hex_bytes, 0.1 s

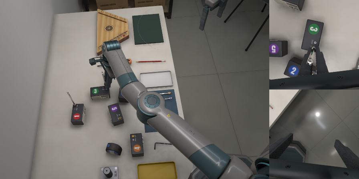R 363 914 946, 0 100 0, 77 0 64, 128. L -186 1053 651, -20 97 -10, -46 0 89, 10. Camera 1126, -4 86 51, 100 4 0

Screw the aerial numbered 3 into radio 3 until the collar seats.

8017FF8008008008000007FC7F28127BF7F9922FFF
